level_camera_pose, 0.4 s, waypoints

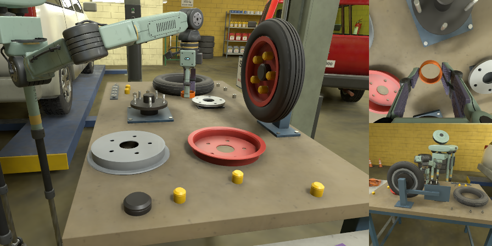R 21 241 966, 1 100 -1, 15 1 99, 50. Base. Camera 357, 1 35 93, 100 -3 0
R505560491501600499515501599050 B500500500

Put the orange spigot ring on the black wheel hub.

R471554503500600500515500599043
